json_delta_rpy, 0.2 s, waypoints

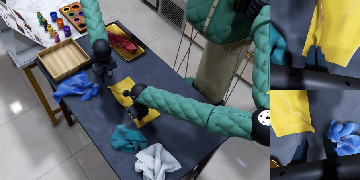R 708 -45 100, 0 0 -100, 99 12 0, 35. L 658 203 28, 0 0 -100, -99 -11 0, 2. Base. Camera 992 712 1104, -30 -50 -81, -86 51 0

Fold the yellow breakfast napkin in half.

{"right": {"position": {"x": -0.1, "y": 0.0, "z": 0.1}}, "left": {"position": {"x": -2.1, "y": 7.3, "z": 3.5}, "grip": 0.03}}
